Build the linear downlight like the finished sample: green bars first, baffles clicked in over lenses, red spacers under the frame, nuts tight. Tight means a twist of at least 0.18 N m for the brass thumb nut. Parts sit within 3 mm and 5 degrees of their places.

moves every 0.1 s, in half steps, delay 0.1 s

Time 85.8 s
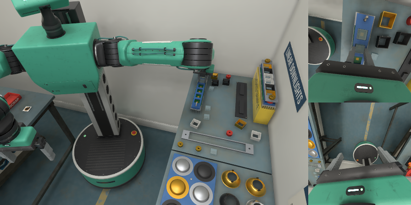C547 R398633320500600501400500497110e311589352 L561700480506598516595499468028e530597398

hold
hold
L498492501
L498480499
L507466490495504503500
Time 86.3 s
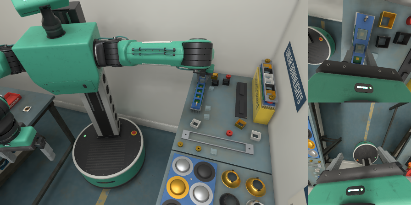C547 R399633320500600501400500497110e311589352 L561699480506598516595500468038e530597397

L524458474488508505500
L544468463481510507500
L556492456479512508500
L552514465481512507500
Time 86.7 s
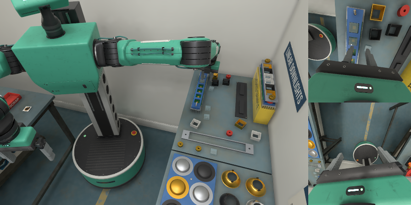C547 R398633320500600501400500497110e311589352 L568692474503600507593500463038e529594397

L534522476
L513518491496502501500
hold
hold
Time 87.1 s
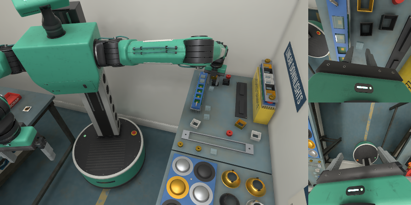C547 R399633320500600501400500497110e311589352 L574697470500600500591500459038e532596400

hold
hold
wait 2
L498508501
L498520499500502500500
